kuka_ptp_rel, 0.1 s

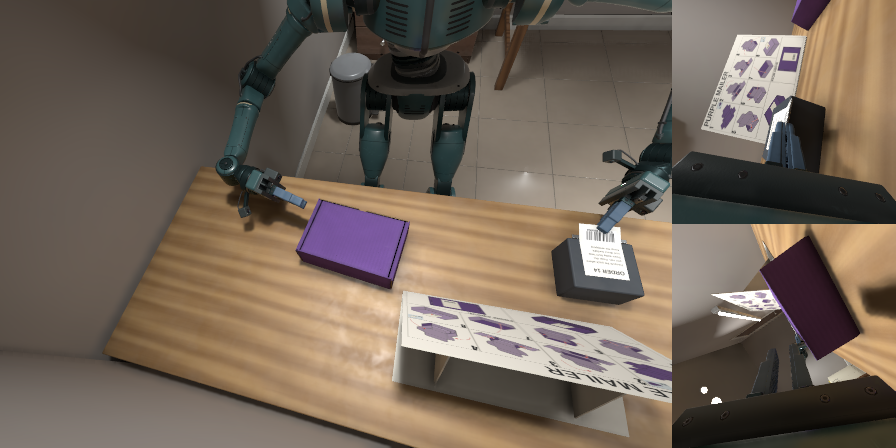R joints 7 48 -10 84 134 -68 17, 463 -266 109, 33 94 -10, -35 2 -94, 17. L joints 3 82 -43 90 27 40 -43, 459 397 83, 77 -61 -18, -23 0 -97, 0. Torso joints 417. Base. Camera 829 -35 726, -45 -19 -88, -15 98 -13

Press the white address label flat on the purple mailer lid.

R: PTP_REL {A1 2.83, A2 2.57, A3 -2.78, A4 2.26, A5 -4.71, A6 1.89, A7 0.87}
R: GRIP(0.0)
L: PTP_REL {A1 -0.17, A2 1.58, A3 0.42, A4 1.40, A5 1.09, A6 -0.38, A7 0.08}
L: GRIP(0.0)
